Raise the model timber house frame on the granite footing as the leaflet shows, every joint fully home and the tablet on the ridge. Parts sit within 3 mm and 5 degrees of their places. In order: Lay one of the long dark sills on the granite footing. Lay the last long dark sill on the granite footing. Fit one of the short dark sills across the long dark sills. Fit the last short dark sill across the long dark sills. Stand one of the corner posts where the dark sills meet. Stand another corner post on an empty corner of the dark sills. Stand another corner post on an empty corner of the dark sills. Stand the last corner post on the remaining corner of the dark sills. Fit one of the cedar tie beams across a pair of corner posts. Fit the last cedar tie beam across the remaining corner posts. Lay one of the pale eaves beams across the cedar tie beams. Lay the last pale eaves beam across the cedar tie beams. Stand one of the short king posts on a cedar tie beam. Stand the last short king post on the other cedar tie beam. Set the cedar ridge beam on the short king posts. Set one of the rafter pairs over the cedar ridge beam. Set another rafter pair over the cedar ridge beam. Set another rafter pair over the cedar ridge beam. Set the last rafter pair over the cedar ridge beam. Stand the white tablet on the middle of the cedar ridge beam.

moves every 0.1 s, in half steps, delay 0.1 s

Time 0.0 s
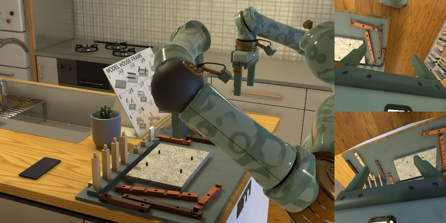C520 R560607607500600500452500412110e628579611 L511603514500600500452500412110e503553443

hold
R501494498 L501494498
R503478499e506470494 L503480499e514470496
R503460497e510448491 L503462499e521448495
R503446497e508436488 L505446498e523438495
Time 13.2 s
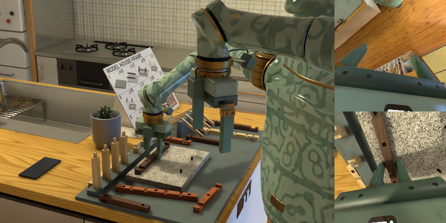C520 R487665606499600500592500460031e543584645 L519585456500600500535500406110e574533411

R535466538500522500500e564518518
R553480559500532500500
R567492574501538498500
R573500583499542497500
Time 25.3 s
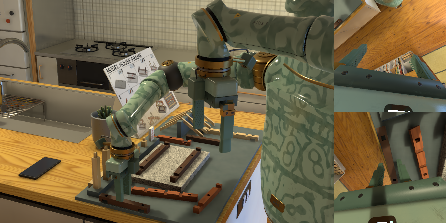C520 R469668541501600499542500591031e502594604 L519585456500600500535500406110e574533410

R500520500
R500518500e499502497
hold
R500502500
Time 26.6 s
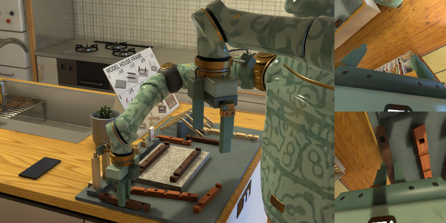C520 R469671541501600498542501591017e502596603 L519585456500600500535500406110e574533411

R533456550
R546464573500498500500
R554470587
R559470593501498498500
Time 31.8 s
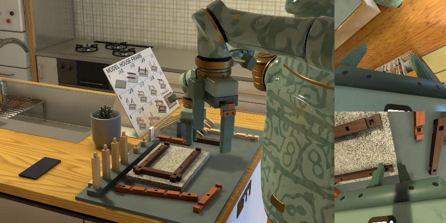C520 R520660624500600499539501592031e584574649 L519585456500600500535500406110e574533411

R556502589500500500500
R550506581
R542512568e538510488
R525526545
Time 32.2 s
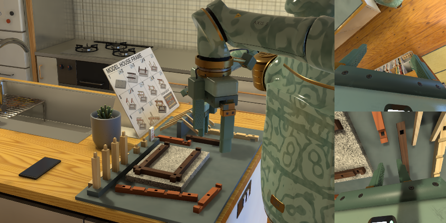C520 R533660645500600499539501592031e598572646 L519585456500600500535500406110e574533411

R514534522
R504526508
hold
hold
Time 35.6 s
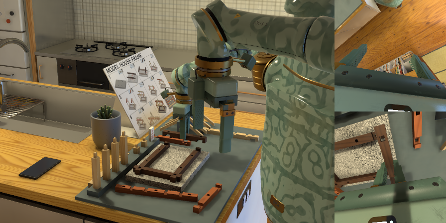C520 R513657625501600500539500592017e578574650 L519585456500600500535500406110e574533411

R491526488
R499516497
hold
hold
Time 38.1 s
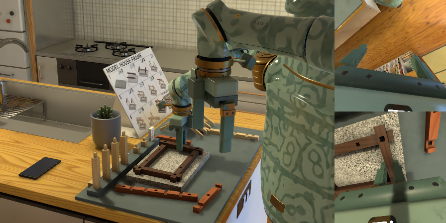C520 R511666623500600500539500592017e570576650 L519585456500600500535500406110e574533411

R500502500
R500506500
R500510500
R500508500
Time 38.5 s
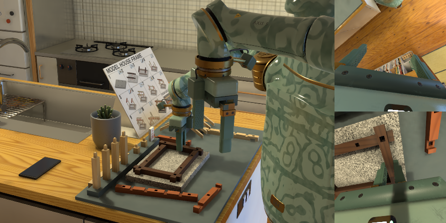C520 R511666623500600500539500592017e569576650 L519585456500600500535500406110e574533411

hold
hold
hold
R501502498499502502514
hold
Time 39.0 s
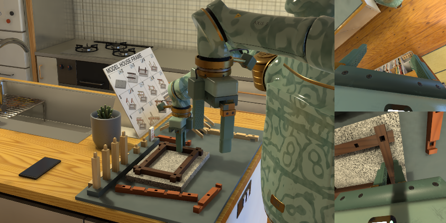C520 R511667623501600500539500592017e568577650 L519585456500600500535500406110e574533411

R502500501
hold
R498486499
R494466498
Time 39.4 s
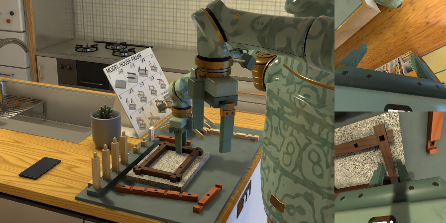C520 R511667623500600500540500592031e569576650 L519585456500600500535500406110e574533411

R481450489
R459442479e479506499
R437442469
R424446463500498500500
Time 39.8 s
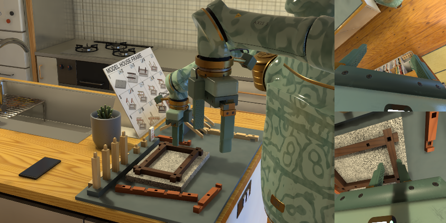C520 R507658621500600500540501592031e568576650 L520585456500600500535500406110e574533411

R419448459
R417448458
R417448458
R417448458
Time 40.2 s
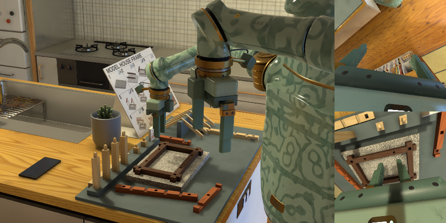C520 R490647613500600499539501592031e553578648 L519585456500600500535500406110e574533411

R421450460
R420450461
R428456464
R442470471
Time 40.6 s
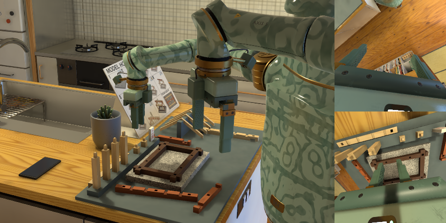C520 R475638605500600499540501592031e536581642 L519585456500600500535500406110e574533411

R460492480
R479516488e479500486
R491524495
R498512499
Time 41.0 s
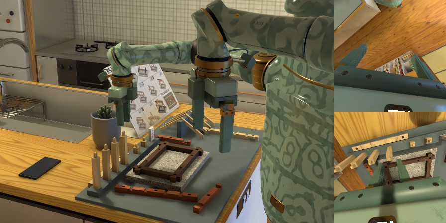C520 R464635599500600499540501592031e527582636 L519585456500600500535500406110e574533411

hold
R502500501
hold
R502506501
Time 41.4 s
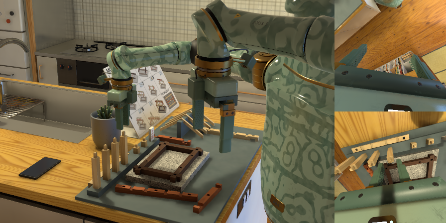C520 R463637599500600499540501592031e527582636 L519585456500600500535500406110e574533410

R503514499
R503526497
R501540496
R500548500
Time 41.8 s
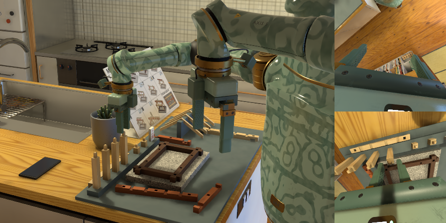C520 R464641598500600499540501592031e527583636 L519585456500600500535500406110e574533410

R500550500
R500550500
R500550500
R502538501
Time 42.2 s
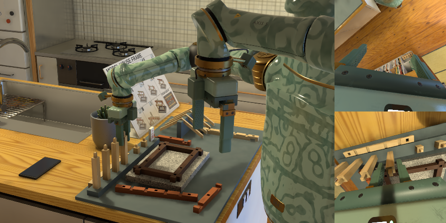C520 R464652599500600499540501592031e526585635 L519585456500600500535500406110e574533410

R502518501
hold
hold
hold
hold
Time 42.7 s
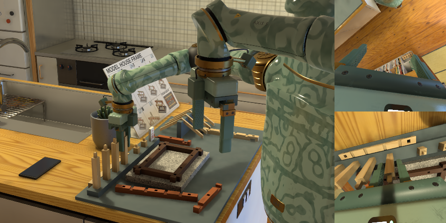C520 R464656599500600499539501592031e526587635 L519585456500600500535500406110e574533410

R500498500500502500469
hold
hold
R501500498
R501488498
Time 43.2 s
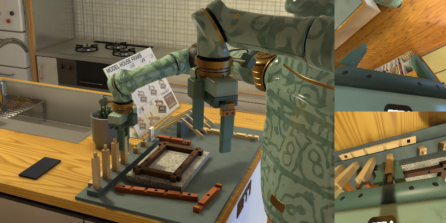C520 R464655599500600499540501592017e526587635 L519585456500600500535500406110e574533410

R502466501
R506448494
R517442483
R532448464
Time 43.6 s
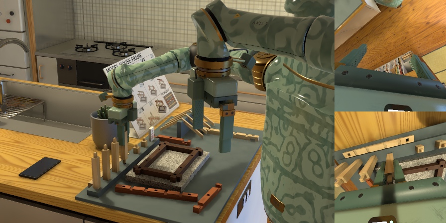C520 R464650598500600499540501591017e527585636 L519585456500600500535500406110e574533411

R548460447
R553476440501498498500
R549488445
R535504459
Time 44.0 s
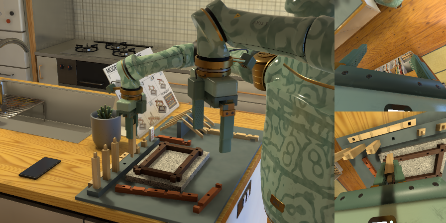C520 R472641588499600499540501592017e528583637 L519585456500600500535500406110e574533411

R521522478
R510526491
R503516497
hold
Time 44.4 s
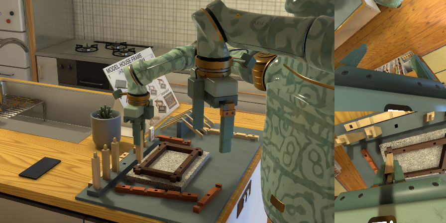C520 R477644583500600499540501592017e528584636 L519585456500600500535500406110e574533411

hold
hold
R503504499
R503512499
R503514499
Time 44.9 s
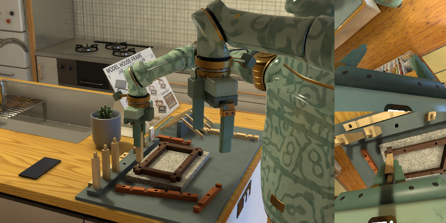C520 R477645583500600499540501592017e528585636 L519585456500600500535500406110e574533410

R500512500
R500510500499502502500
R502512501
R502510501
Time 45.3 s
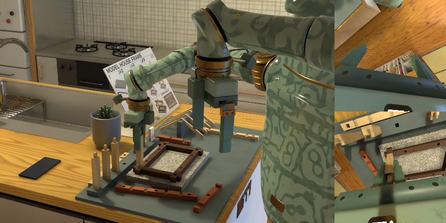C520 R477648582500600499540501592017e527585636 L519585456500600500535500406110e574533410

R500510500
R501510498
R501510498
hold
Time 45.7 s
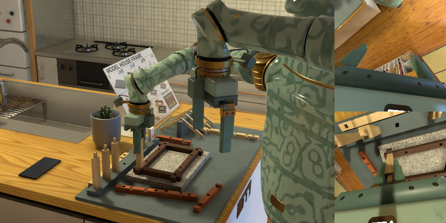C520 R478650582500600499540501591017e527586636 L519585456500600500535500406110e574533410

hold
hold
R500504500500500500514
hold
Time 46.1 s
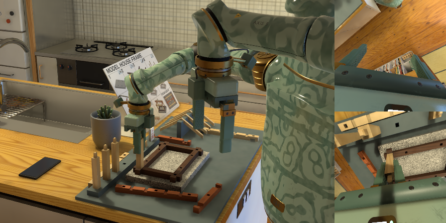C520 R478650582500600499540501591017e527586636 L519585456500600500535500406110e574533410

hold
hold
R502494501
R502472501
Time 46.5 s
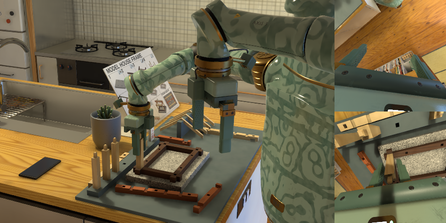C520 R477651582500600499540501591031e527586636 L519585456500600500535500406110e574533410

R500448500
R494426500
R484414503e489478494
R459430507e476480483
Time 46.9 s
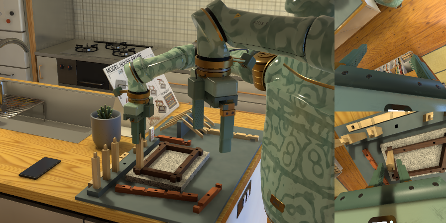C520 R477639583499600499540501591031e528584636 L519585456500600500535500406110e574533410

R435454509
R422482511501498498500
R424504511
R448524509
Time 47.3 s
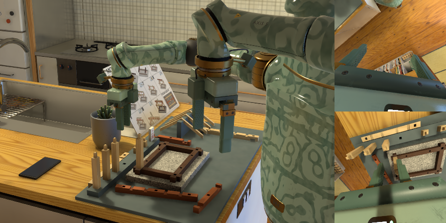C520 R463631585500600499540501592031e521581632 L519585456500600500535500406110e574533411

R475534504
R491526501
hold
R500502500
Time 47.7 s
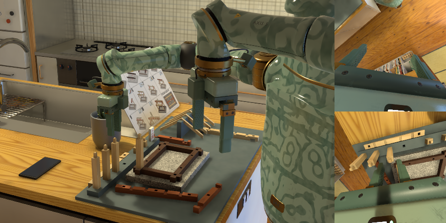C520 R458636585501600499540500592031e517584628 L519585456500600500535500406110e574533411

hold
hold
R503508499
R503522499
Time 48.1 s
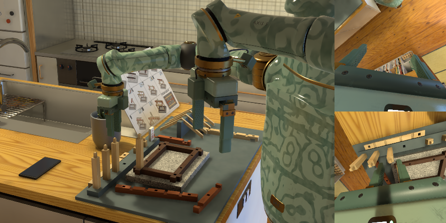C520 R458637585500600499540501592031e518584628 L519585456500600500535500406110e574533411

R503536499
R503544499500502500500
R501548498
R500550500
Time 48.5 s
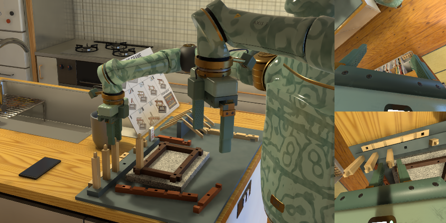C520 R458645585500600499540500591031e518586628 L519585456500600500535500406110e574533411

R500550500
R500546500
R500528500
R502510501
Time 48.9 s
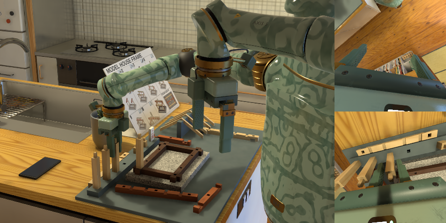C520 R458655585500600499540500591031e517589627 L519585456500600500535500406110e574533411

hold
hold
hold
hold
R500498500500500500469
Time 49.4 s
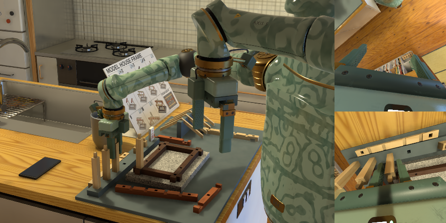C520 R458656585500600499541501591031e517590627 L519585456500600500535500406110e574533411

hold
hold
hold
R502486501
R502464501
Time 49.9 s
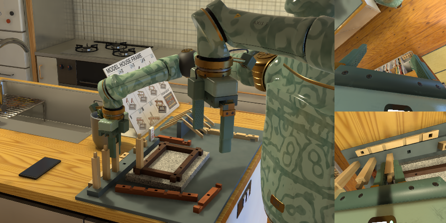C520 R458655585500600499540501591017e517590627 L519585456500600500535500406110e574533411

R508448507
R519448519
R537460539
R555474560
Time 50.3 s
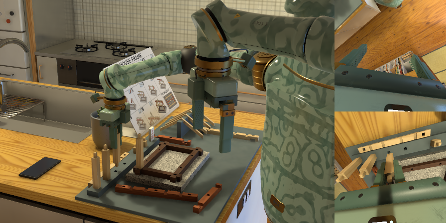C520 R460647587500600499540501591017e520587630 L519585456500600500535500406110e574533411

R569486575
R573488581
R574488579
R576488580
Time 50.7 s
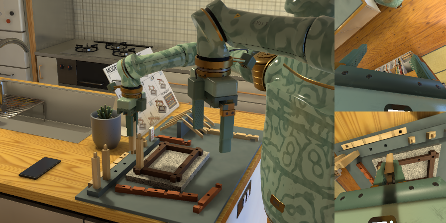C520 R472642601499600499540501591017e534582641 L519585457500600500535500406110e574533411

R575490581
R573490581e596482529
R567492574e588486520
R558498563
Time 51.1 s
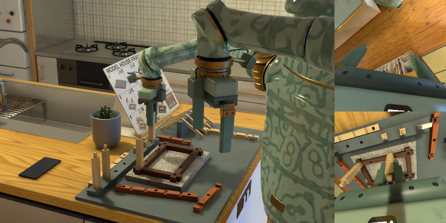C520 R488640618499600500540500591017e555577648 L519585456500600500535500406110e574533410

R545512548
R525528526
R511530512500498500500
hold
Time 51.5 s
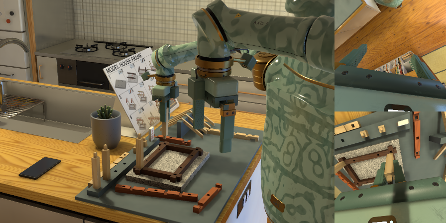C520 R497642628500600500540500592017e566575650 L519585456500600500535500406110e574533410

R500502500
hold
hold
R498504499
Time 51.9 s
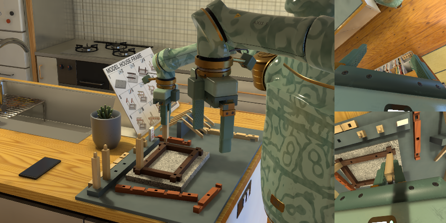C520 R497644629500600500540500592017e566575650 L519585456500600500535500406110e574533410

R498510499
R498512499
R500512500
R500510500
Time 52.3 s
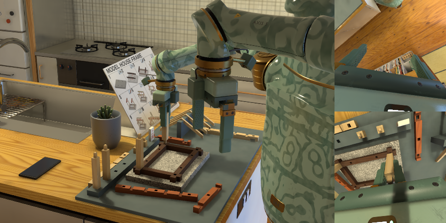C520 R497646629500600500540500592017e566576650 L519585456500600500535500406110e574533410

R502510501
R502510501
R500512500
R500512500
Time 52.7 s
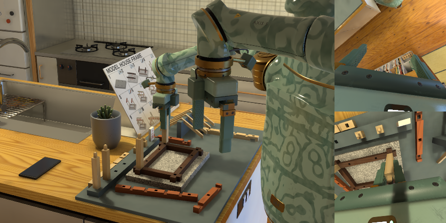C520 R497649629500600500539500592017e565576650 L519585456500600500535500406110e574533410

R501510498
hold
hold
R500502500
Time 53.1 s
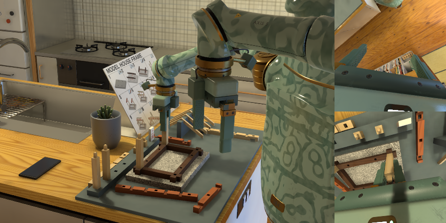C520 R497650629499600500540500592017e565576650 L519585456500600500535500406110e574533410

hold
hold
R501502498500500500514
hold
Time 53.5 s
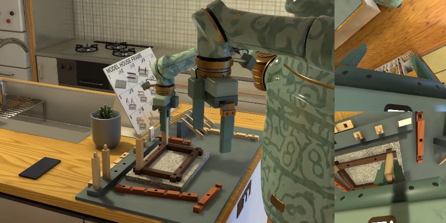C520 R497650629500600500540500592017e565576650 L519585456500600500535500406110e574533410

hold
hold
R502494501
R502474501
